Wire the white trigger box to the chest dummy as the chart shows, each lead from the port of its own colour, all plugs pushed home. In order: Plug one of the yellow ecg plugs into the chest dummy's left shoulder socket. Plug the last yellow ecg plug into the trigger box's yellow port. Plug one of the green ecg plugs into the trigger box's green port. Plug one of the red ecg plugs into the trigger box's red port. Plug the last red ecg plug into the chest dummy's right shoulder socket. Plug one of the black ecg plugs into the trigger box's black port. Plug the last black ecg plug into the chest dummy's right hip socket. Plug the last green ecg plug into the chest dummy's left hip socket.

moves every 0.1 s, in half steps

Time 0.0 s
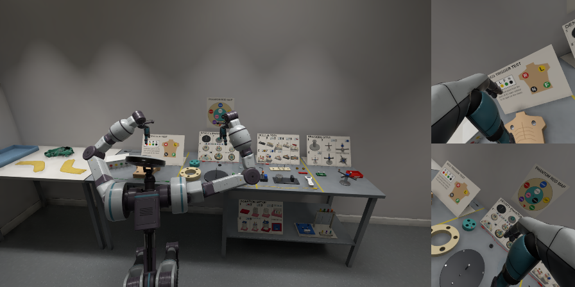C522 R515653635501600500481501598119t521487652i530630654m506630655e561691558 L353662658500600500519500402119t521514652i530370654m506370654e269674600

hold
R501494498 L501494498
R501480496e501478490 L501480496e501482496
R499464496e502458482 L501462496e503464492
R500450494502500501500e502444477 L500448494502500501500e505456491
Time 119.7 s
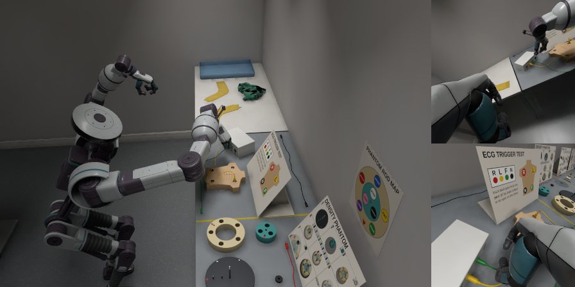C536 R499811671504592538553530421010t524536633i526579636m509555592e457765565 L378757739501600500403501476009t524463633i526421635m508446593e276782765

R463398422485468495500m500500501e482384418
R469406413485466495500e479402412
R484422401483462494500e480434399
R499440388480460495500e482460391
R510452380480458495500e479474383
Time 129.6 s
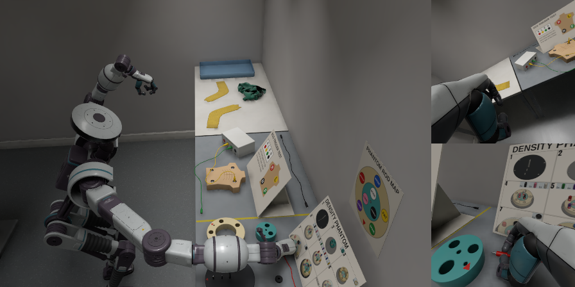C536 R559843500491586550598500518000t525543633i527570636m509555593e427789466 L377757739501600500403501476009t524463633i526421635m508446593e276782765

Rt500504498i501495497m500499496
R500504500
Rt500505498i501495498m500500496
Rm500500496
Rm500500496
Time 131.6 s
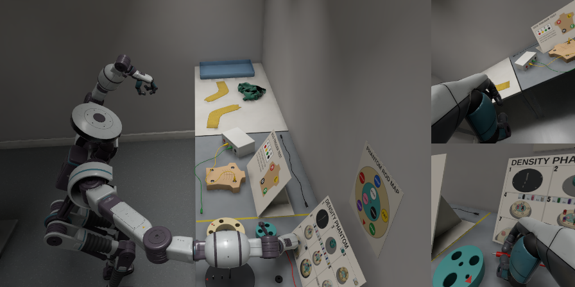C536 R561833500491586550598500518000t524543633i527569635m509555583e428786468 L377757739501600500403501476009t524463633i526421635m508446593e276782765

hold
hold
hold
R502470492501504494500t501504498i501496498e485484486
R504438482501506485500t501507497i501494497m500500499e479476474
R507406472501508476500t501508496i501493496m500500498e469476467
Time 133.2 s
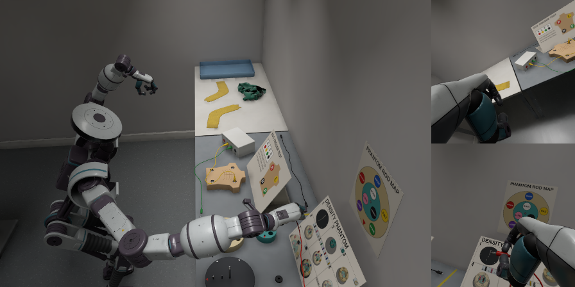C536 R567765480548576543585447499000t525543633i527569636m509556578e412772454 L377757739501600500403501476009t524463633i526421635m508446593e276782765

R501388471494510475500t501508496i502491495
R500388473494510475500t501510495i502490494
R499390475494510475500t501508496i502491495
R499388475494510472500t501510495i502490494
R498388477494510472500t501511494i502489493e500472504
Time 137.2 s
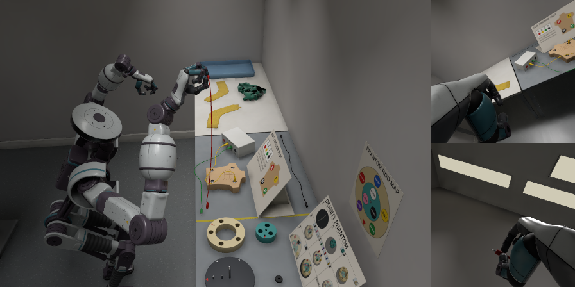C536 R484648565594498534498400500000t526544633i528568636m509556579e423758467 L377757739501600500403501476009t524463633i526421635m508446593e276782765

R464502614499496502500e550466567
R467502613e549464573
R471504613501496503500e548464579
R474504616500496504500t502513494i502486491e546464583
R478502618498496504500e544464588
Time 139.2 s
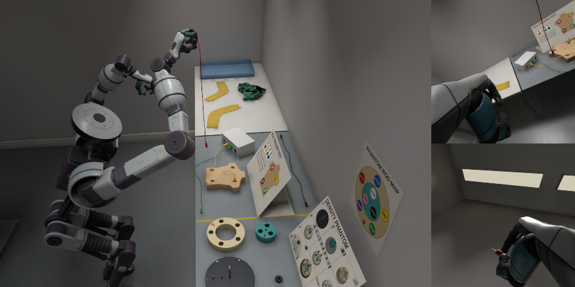C536 R468653690585508551509400501000t526544633i527568636m509556579e446732565 L377757739501600500403501476009t524463633i526421635m508446593e276782765

R498508568500496500500e490500557
R497506561e490500553
R499506562500498500500t501513494i503486491e488500552
R498508564t501509496i503489493m500500499e486500551
R498510564500498500500t500507497i502491494e484498546
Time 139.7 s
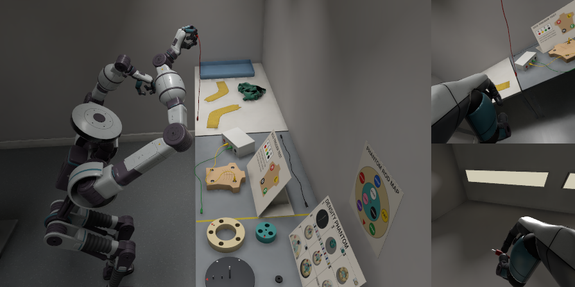C536 R468655708584509553510400501000t526544633i529568637m509556578e443732580 L377757739501600500403501476009t524463633i526421635m508446593e276782765

R496508563t500505498i500492494e477480538
R497508561502498501500t500506498i500491494e467458531
R495508560t501508496i502490493m500500501e460446523
R495508560499498502500t501510496i502488493e455444523
R497508561t501511495i502487491e453446528
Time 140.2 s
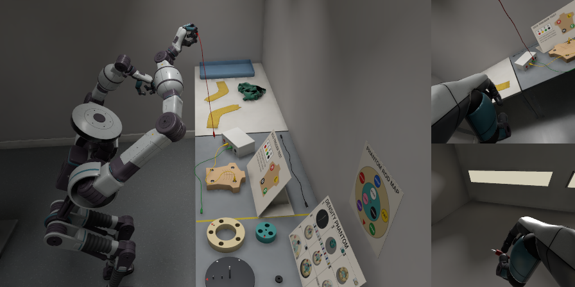C536 R467657725584509554511401501000t526544633i528568636m509556578e434721589 L377757739501600500403501476009t524463633i526421635m508446593e276782765

R498510559t501513494i503486490e458464535
R498510555500498500500t502514493i504485489e469486540
R499510539e483500534
R500504518e492500516
Rt501513494i503486491e499500502
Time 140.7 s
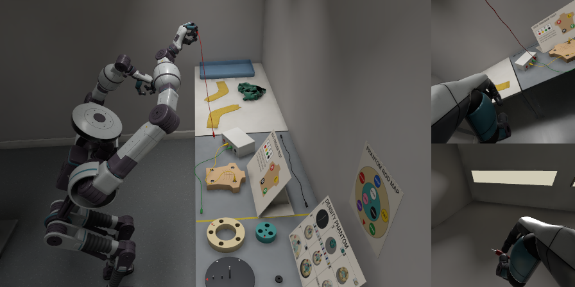C536 R467660737583510555511401501000t526544633i527568636m509556579e426717597 L377757740501600500403501476009t524463633i526421635m508446593e276782765

Rt500508496i502490493m500500499
Rt501506498i502492495
Rt500506498
hold
R499500502m500500501
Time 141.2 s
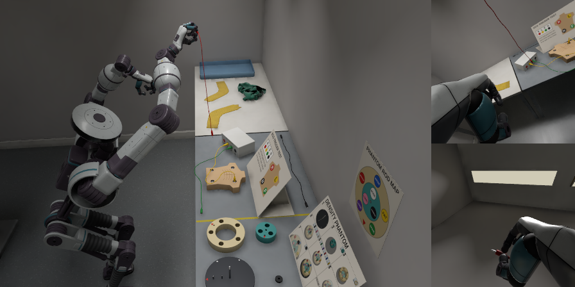C536 R467660737583510555511401501000t526544633i528568636m509556578e427717597 L377757739501600500403501476009t524463633i526421635m508446593e276782765

hold
hold
R500500500
hold
hold
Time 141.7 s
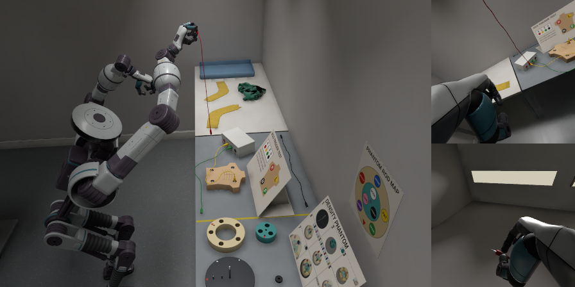C536 R466660737583510555511401501000t526544634i528568636m509556579e426717597 L377757739501600500403501476009t524463633i526421635m508446593e276782765

hold
hold
hold
hold
hold
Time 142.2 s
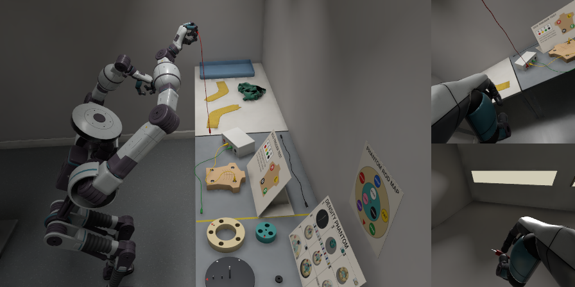C536 R467660737583510555511401501000t526543634i528568636m509556579e426717597 L377757739501600500403501476009t524463633i526421635m508446593e276782765

hold
hold
hold
hold
hold
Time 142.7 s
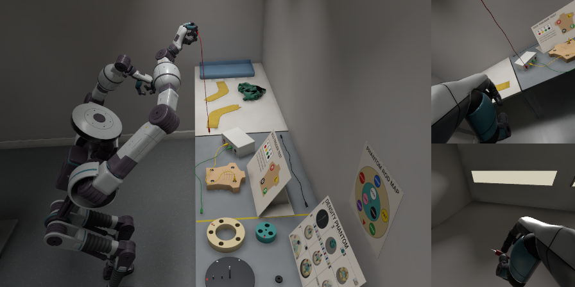C536 R467660737583510555511401501000t526543634i528568636m509556579e426717597 L377757739501600500403501476009t524463633i526421635m508446593e276782765

hold
hold
hold
hold
hold
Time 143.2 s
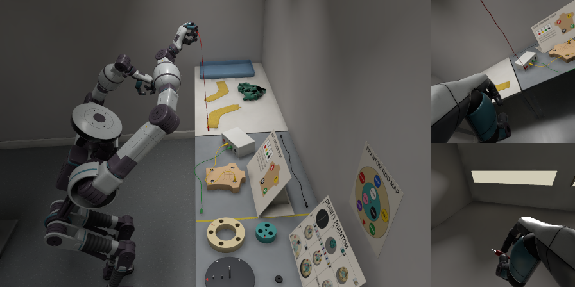C536 R467660737583510555511401501000t526543634i528568636m509556579e426717597 L377757739501600500403501476009t524463633i526421635m508446593e276782765

hold
hold
hold
hold
hold
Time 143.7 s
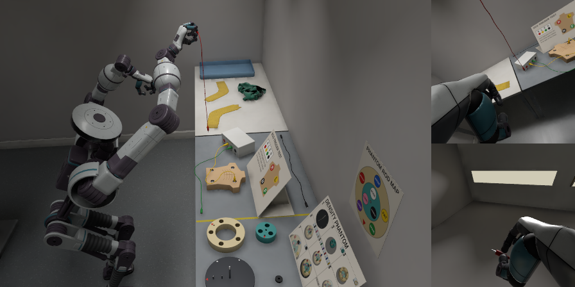C536 R467660737583510555511401501000t526543634i528568636m509556579e426717597 L377757739501600500403501476009t524463633i526421635m508446593e276782765

hold
hold
hold
hold
hold
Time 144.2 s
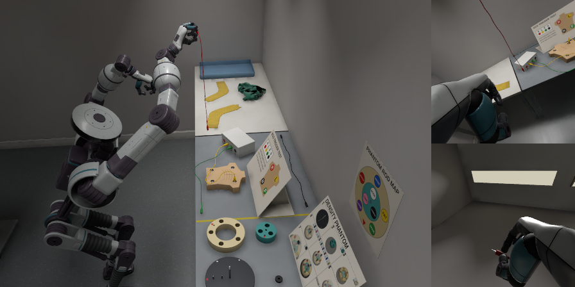C536 R467660737583510555511401501000t526543634i528568636m509556579e426717597 L377757739501600500403501476009t524463633i526421635m508446593e276782765

hold
hold
hold
hold
hold
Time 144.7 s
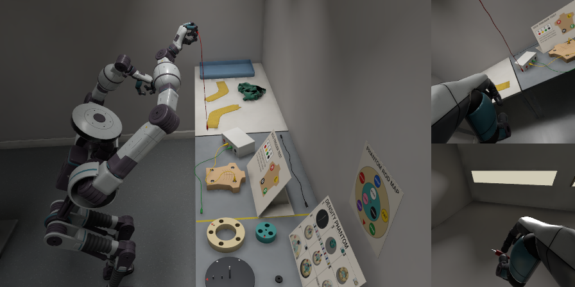C536 R467660737583510555511401501000t526543634i528568636m509556579e426717597 L377757739501600500403501476009t524463633i526421635m508446593e276782765

hold
hold
hold
hold
hold
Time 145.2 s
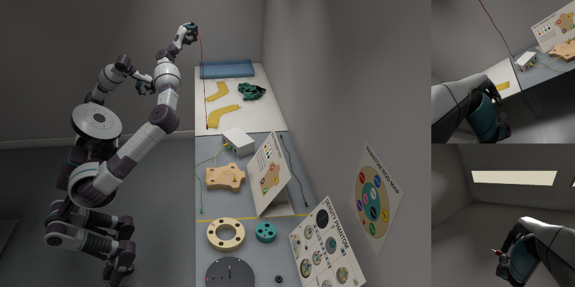C536 R467660737583510555511401501000t526543634i528568636m509556579e426717597 L377757739501600500403501476009t524463633i526421635m508446593e276782765

hold
hold
hold
hold
hold
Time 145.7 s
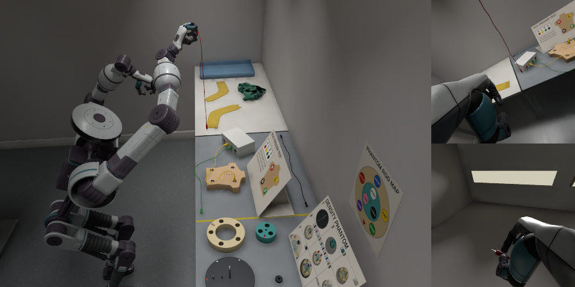C536 R467660737583510555511401501000t526543634i528568636m509556579e426717597 L377757739501600500403501476009t524463633i526421635m508446593e276782765

hold
hold
hold
hold
hold
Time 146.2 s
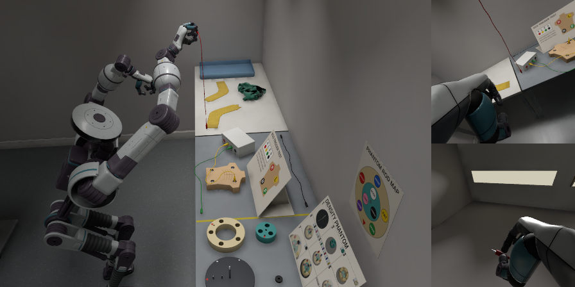C536 R467660737583510555511401501000t526543634i528568636m509556579e426717597 L377757739501600500403501476009t524463633i526421635m508446593e276782765

hold
hold
hold
hold
hold
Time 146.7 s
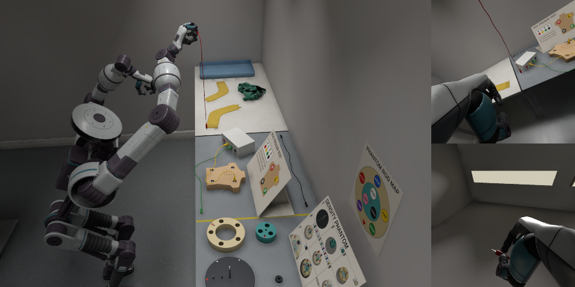C536 R467660737583510555511401501000t526543634i528568636m509556579e426717597 L377757739501600500403501476009t524463633i526421635m508446593e276782765

hold
hold
hold
hold
hold
hold
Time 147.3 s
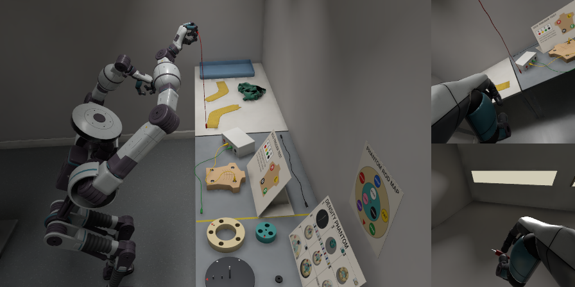C536 R467660737583510555511401501000t526543634i528568636m509556579e426717597 L377757739501600500403501476009t524463633i526421635m508446593e276782765

R498524499
R495548497
R495564497t500508496e521522488
R496568498t500510495i501490494e520520490
R494570495499502502500t501511494i502489493e520522490
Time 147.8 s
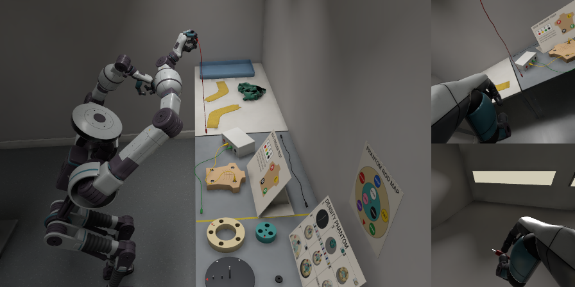C536 R465672736583509555511401501000t526543634i527568636m509556579e431722595 L377757739501600500403501476009t524463633i526421635m508446593e276782765

R493568488500504504500t501513494i503487492e520524490
R494570472500506509500t501514493i503486491e522524482
R496570454501510516500t501515492i500484489e524520474
R499572439500514522500e517504466
R499570430499516524500t504517491i503485490e513498464
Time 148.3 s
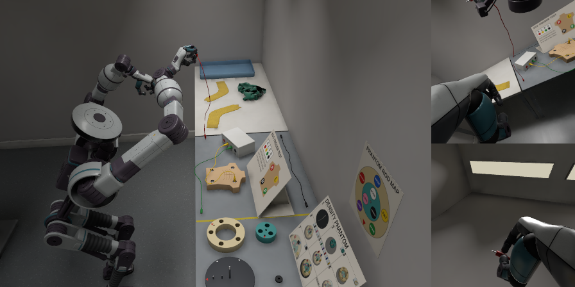C536 R464692727585518550521402499000t524542634i527568636m509556579e437727589 L377757739501600500403501476009t524463633i526421635m508446593e276782765

R498570428498518526500e516506468
R499570426500518527500e518514473
R499570428500520527500e519520476
R502572428500522527500e516520481
R501572429500522527500e517524484
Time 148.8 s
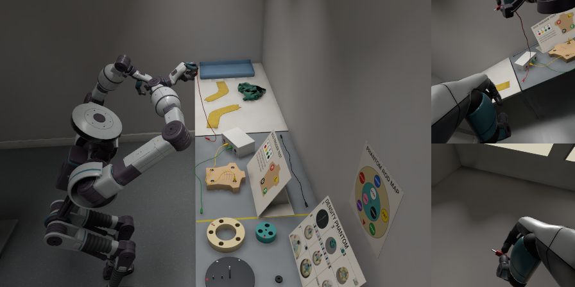C536 R463712707585537537542410493000t524542635i527568636m509556579e442731580 L377757739501600500403501476009t524463633i526421635m508446593e276782765

R501572429498522526500e511512481
R503570430498524526500e508506484
R504568428498526526500e509514491
R502568436499524524500e499490484
R503562444498524521500e471430472
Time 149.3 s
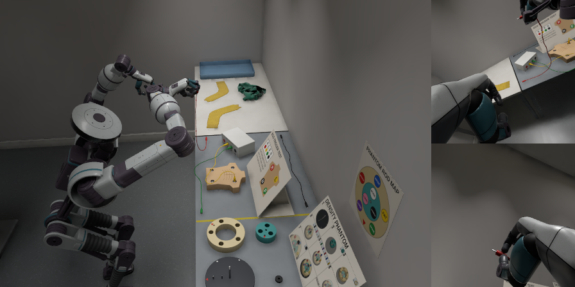C536 R464732687581555521559421483000t525542635i527568636m509556579e445734575 L377757739501600500403501476009t524463633i526421635m508446593e276782765

R504558442498526521500e446388469
R503562435498528523500e438388472
R507570432499528524500e448416479
R512576435500530527500i503486492e462444486
R516580441501528530500e479472492
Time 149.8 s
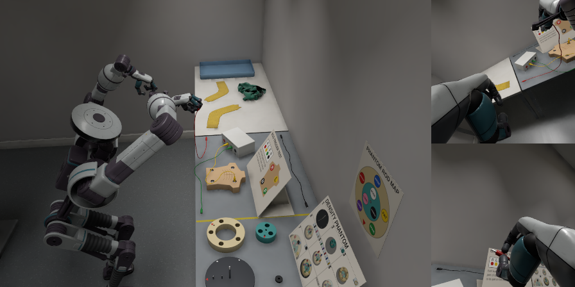C536 R465751669572570503567433468000t525542635i527568636m509556579e433711568 L377757739501600500403501476009t524463633i526421635m508446593e276782765

R519584447504528529500e499496493
R525586459507526530500e517520493
R530586470510522529500e532542493
R534588485515518529500e541558493
R538586503518514527500t503516492i503488493e544566497
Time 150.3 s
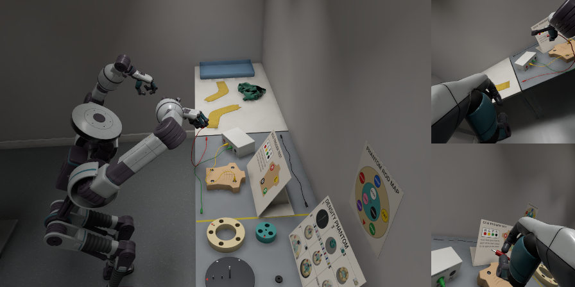C536 R471775659551586497573455448000t525542635i527568636m509556579e438718565 L377757739501600500403501476009t524463633i526421635m508446593e276782765

R539584521519512525500t503516491i503487492e541570507
R535580533520514523500t502517490i501486491e536570518
R529578545522516520500i498485490e528568534
R521574557521518517500e520564550
R510570565517520515500e503540566
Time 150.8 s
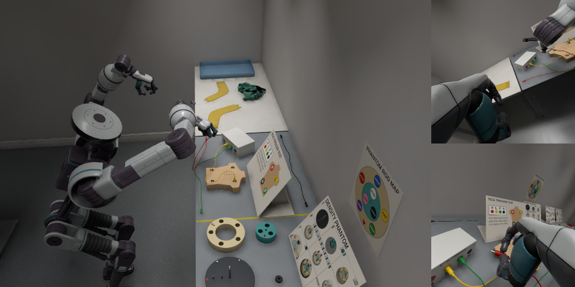C536 R479798669532594507571481432000t524544634i530568637m509556579e447736573 L377757739501600500403501476009t524463633i526421635m508446593e276782765

R505562572515524514500e490524580
R499558575513524511500e494550584
R497558574511524510500
R501564567511522510500t504516491
R504564555510518507500
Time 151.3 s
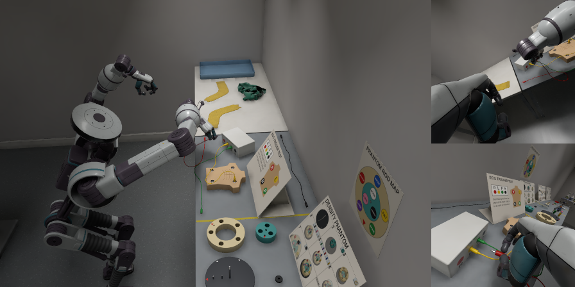C536 R479814689523597511554497416000t524543634i529568636m509556579e445750594 L377757740501600500403501476009t524463633i526421635m508446593e276782765

R504562542506512505500
R505560531505508503500e501570534
R505556522504506502500
R507552512
R505534507t505515492i501487492
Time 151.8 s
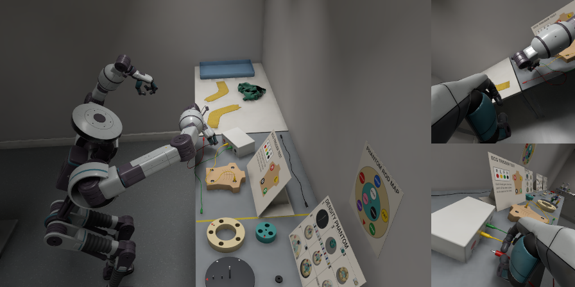C536 R480830697521597513547501412000t524543634i529568636m509556579e444765603 L377757739501600500403501476009t524463633i526421635m508446593e277782765

Rt504511494i500491494m500500499
R500502500t503508495i498493495
Rt503508496
Ri500493496
hold
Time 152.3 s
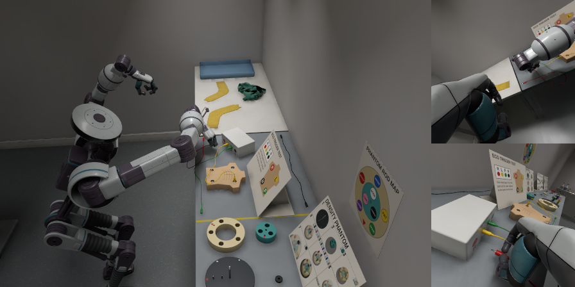C536 R480832697521597513548501412000t526543634i527568636m509556578e444767604 L377757739501600500403501476009t524463633i526421635m508446593e276782765

hold
hold
hold
hold
R501500498
hold
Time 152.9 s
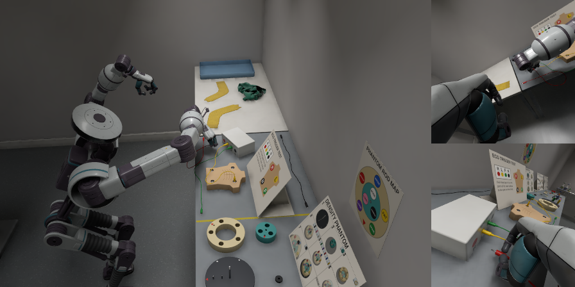C536 R481832697521597513548501412000t526543634i527568636m509556578e444767604 L377757739501600500403501476009t524463633i526421635m508446593e276782765

hold
hold
R512500503502494496500
R523500507504486491500e510512485
R530500510505484489500e511522481
R532502511506486492500t501510495i501492496m500500501
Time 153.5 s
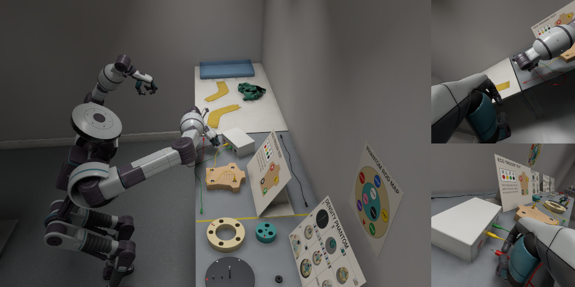C536 R485832699525595517554501416000t526543634i527568636m509556578e446769601 L377757739501600500403501476009t524463633i526421635m508446593e276782765

R530500512504490495500t501512494i502490495
R525500512t501513493i502489494
R513500509501498498500i502490494
Rt501509495i501493496m500500499
Rt501508496
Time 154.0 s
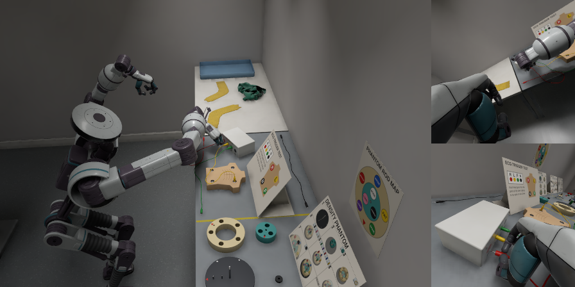C536 R490833701526595520558501419000t526543634i527568636m509556579e446770602 L377757740501600500403501476009t524463633i526421635m508446593e276782765

R501498498
hold
hold
hold
R500500500502506496500
